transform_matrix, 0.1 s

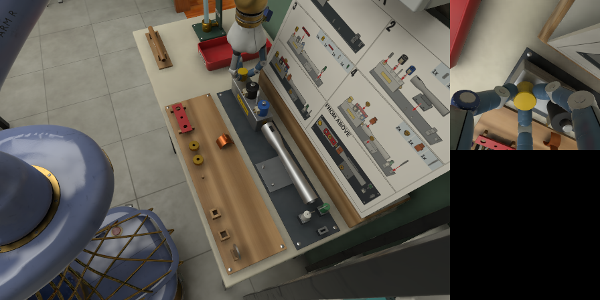R 631 79 78, 0 0 -100, -18 -98 0, 22, tips 0 -19 146, 16 10 146, -17 10 146. Base. Camera 278 -332 593, 29 40 -87, 82 -57 2
matrix: 0.984 -0.176 -0.004 0.631 -0.176 -0.984 0.003 0.079 -0.004 -0.003 -1.000 0.078; gripper: 0.022; thumb: 0.000 -0.019 0.146; index: 0.016 0.010 0.146; middle: -0.017 0.010 0.146
base: 0.000 0.000 0.000

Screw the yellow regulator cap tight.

matrix: 0.985 -0.172 -0.003 0.631 -0.172 -0.985 0.003 0.079 -0.004 -0.002 -1.000 0.079; gripper: 0.008; thumb: 0.000 -0.020 0.146; index: 0.015 0.010 0.146; middle: -0.017 0.009 0.146
